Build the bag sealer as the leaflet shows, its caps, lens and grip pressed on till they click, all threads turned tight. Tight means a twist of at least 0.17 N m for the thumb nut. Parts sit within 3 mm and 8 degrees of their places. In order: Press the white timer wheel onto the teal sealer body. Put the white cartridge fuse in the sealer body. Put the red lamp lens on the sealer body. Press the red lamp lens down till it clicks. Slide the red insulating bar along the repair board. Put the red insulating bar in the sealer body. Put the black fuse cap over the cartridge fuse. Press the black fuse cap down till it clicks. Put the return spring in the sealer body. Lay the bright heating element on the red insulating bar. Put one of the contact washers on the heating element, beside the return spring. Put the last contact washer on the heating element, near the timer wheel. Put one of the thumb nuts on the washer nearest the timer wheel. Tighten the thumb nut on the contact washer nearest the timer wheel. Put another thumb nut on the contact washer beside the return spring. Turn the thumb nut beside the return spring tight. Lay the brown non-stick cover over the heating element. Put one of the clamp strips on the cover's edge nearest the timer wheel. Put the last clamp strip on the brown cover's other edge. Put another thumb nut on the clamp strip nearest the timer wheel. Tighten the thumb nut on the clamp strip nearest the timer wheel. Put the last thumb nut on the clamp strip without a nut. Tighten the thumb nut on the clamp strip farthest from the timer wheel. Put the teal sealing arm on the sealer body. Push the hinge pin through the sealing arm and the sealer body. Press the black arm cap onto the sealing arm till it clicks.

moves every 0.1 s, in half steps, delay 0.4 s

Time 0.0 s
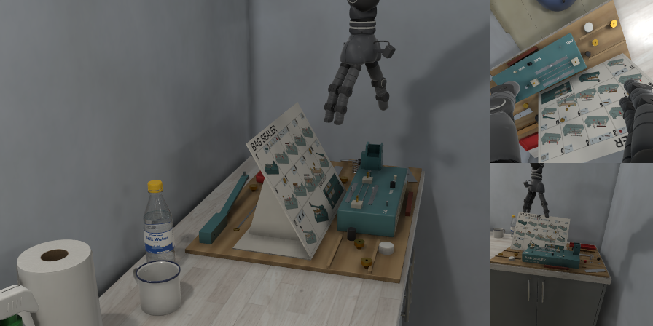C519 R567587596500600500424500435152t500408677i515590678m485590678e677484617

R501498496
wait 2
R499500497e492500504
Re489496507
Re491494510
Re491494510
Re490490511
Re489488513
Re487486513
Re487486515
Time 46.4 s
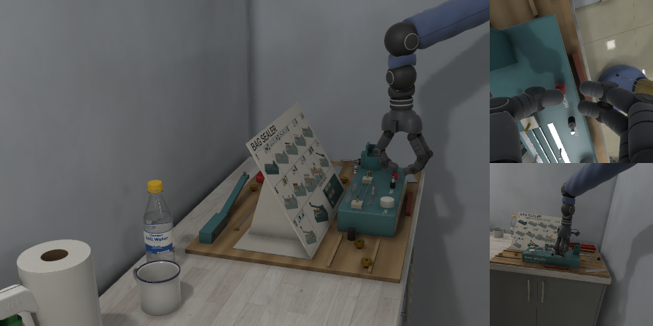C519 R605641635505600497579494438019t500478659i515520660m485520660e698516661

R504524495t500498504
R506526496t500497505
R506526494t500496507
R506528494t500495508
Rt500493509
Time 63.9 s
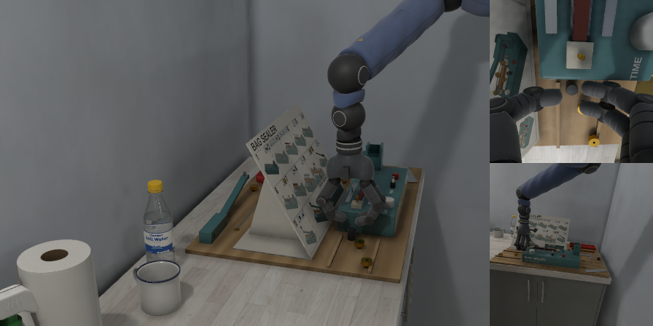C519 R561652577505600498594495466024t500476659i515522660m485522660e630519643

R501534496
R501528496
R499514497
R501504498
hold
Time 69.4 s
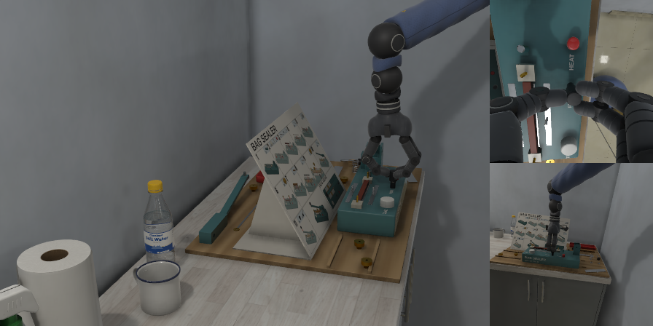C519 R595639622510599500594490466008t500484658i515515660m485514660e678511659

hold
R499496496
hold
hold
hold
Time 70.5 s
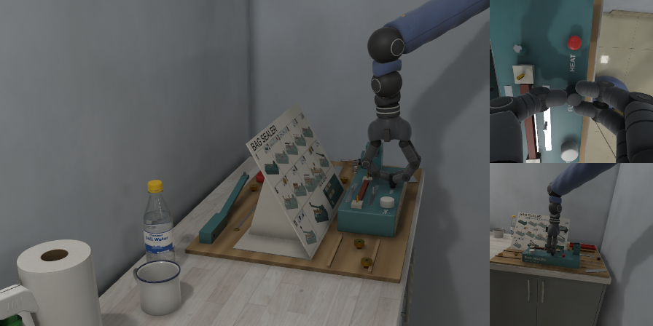C519 R595642622510599500594490466008t500484658i515515660m485514660e678512659

hold
hold
hold
hold
R501488498
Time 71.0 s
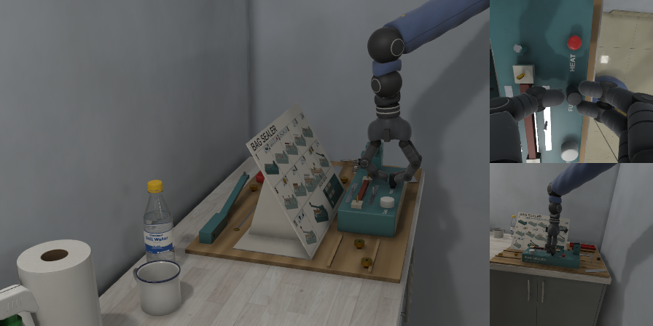C519 R595642621510599500594490466019t500478658i515520660m485519660e678512659

R501474496
R508466494
R520470490499500504500
R530482487498500506500
R530492487498500506500
R518500491
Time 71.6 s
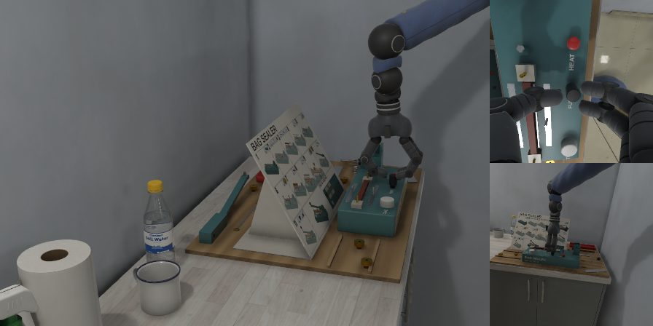C519 R595640621510599500594490466022t500477658i515521660m485522660e678511659

R506506496
R499510496498500499500
R499514496
R501514496
R503518497t500499502e497508501
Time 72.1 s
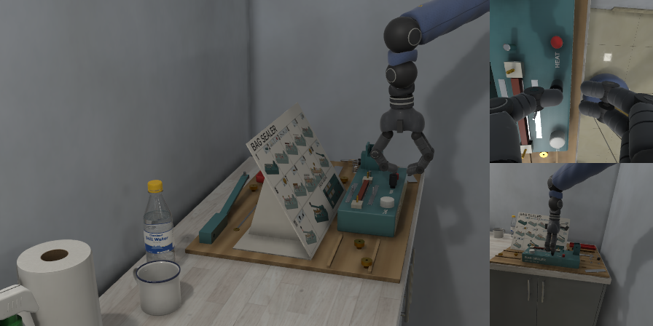C519 R601636619506600499594494466022t500477658i515521660m485522660e688511660

R505522497t500498504
R505524497t500497505
R508526496t500496506
R508528496t500495508
Rt500494509
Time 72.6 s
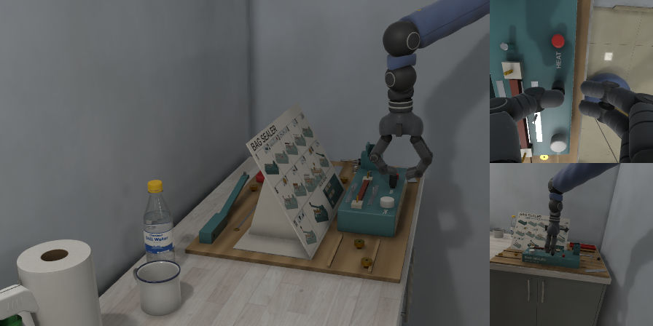C519 R600639619505600498594494466020t500479655i515521660m485522660e688512660

Rt500493510
R510518495t500491511
R510504495t500489512
R510490495t500489513
R506480496t500489511
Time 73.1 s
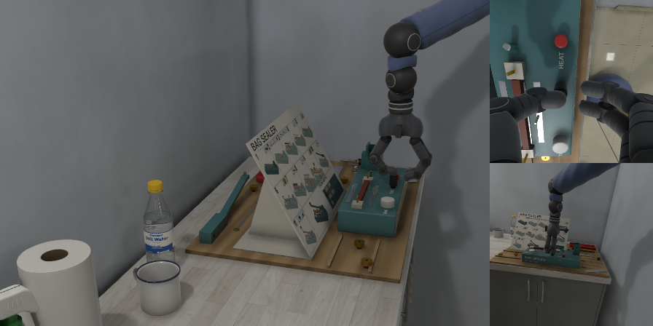C519 R600639620504600498594496466017t500482652i515521660m485522660e688513660

R503478497t500490508
hold
Rt500498500
R499496496t500503496
Rt500506494
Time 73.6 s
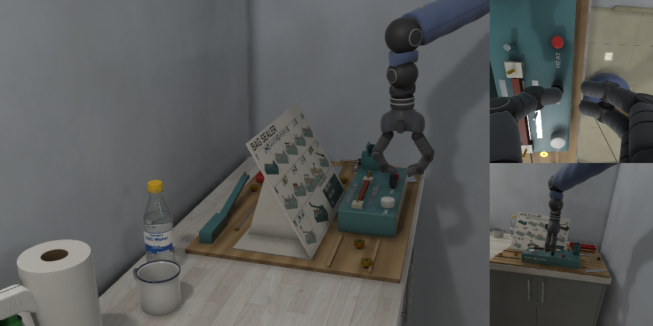C519 R601636620505600498594494466026t500473664i515521660m485522660e689512660

R499488502t500506494
R499474510t500504496e511488499
R494460532e515482499
R486450556t500501499e520480498
R482450574e515466494
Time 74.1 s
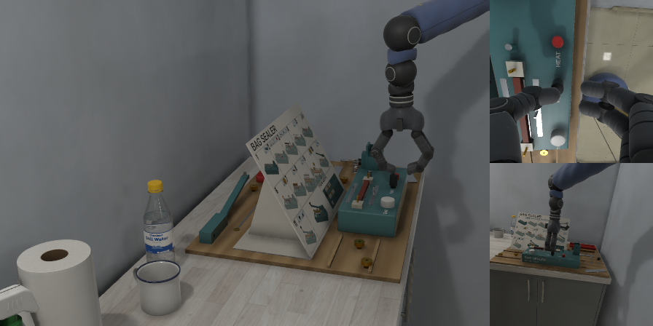C519 R601635619507600498594493466025t500474662i515521660m485522660e689511660

R479456588e507456492
R477464596502500501500e500468494
R476478597e497486497
R478486600
R477494602
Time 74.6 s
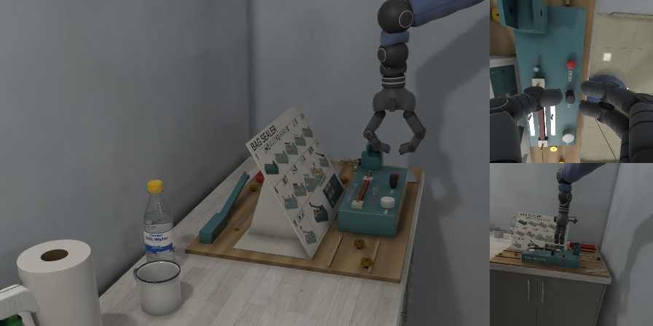C519 R598624634506600497594493466022t500477659i515521660m485522660e692505659

R478504600
R478516598
R478532592
R480550586504500501500
R483564577
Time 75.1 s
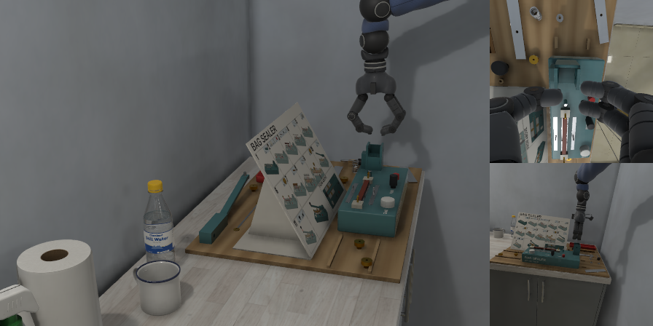C519 R591620662506600497594493466022t500477659i515521660m485522660e690500658

R485576565
R487578553
R490570543
R494554532
R496538520
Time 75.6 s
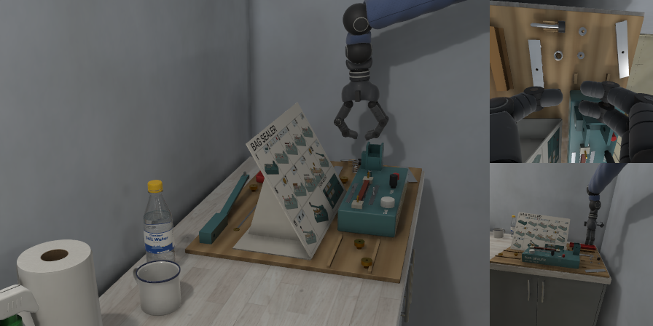C519 R586631685506600497594493466022t500477659i515521660m485522660e679506658

R499520510
R499506502
hold
hold
R501498496
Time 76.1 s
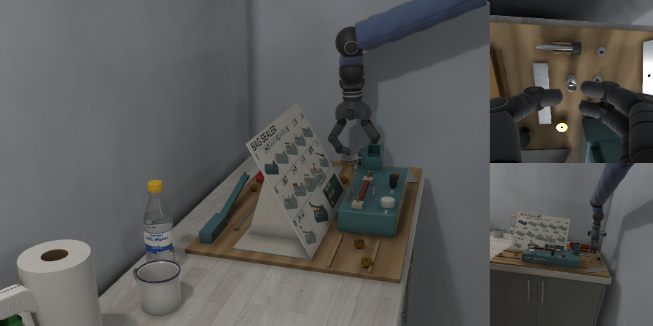C519 R583648696506600497594493466022t500477659i515521660m485522660e670516658

R501508496
R501526496
R501536496499500502500e497542503
R501534496e497550503
R503522499
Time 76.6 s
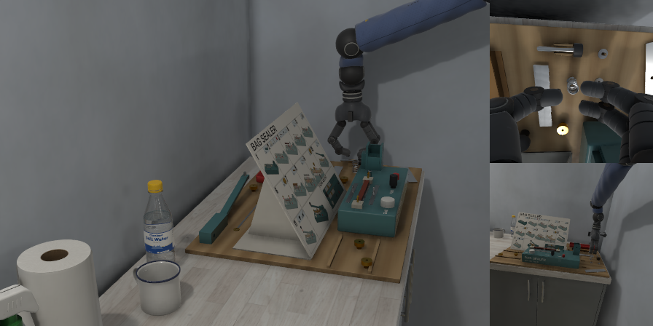C519 R583649697506600498594494466022t500477659i515521660m485522660e670517658

hold
R501498496
Rt500504500i500496500m500496500
R501496496t500505500i500495500m500495500
Ri500495500
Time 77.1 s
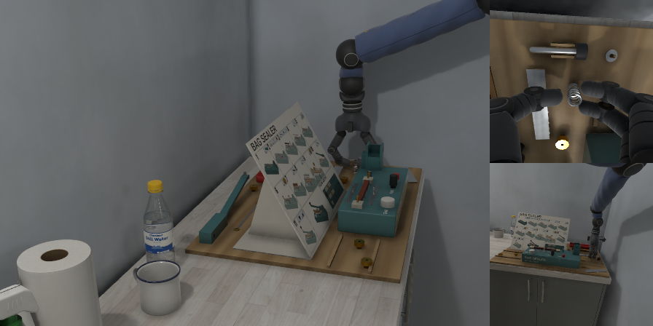C519 R583658697505600498594494466022t500477659i515521660m485522660e670525659

Rt500504500i500495500m500495500
Rt500503500i500496500m500495500
Rt500503500
Rt500499500i500499500m500500499
Rt500501498i500498499m500499499
